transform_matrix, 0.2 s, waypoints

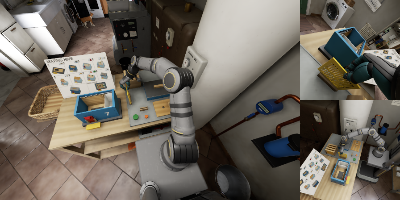R 522 186 144, 1 -3 -100, 0 100 -3, 0, tips 13 32 104, 19 44 105, 3 45 105. Base. Camera 11 142 694, 56 -14 -82, -24 -97 0
matrix: -1.000 -0.002 0.009 0.522 -0.003 0.999 -0.033 0.186 -0.009 -0.033 -0.999 0.144; gripper: 0.000; thumb: 0.013 0.032 0.104; index: 0.019 0.044 0.105; middle: 0.003 0.045 0.105
base: 0.000 0.000 0.000

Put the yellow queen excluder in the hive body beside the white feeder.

matrix: -1.000 -0.003 0.008 0.519 -0.003 0.999 -0.033 0.194 -0.008 -0.033 -0.999 0.193; gripper: 0.001; thumb: 0.014 0.046 0.099; index: 0.017 0.035 0.101; middle: 0.003 0.040 0.103
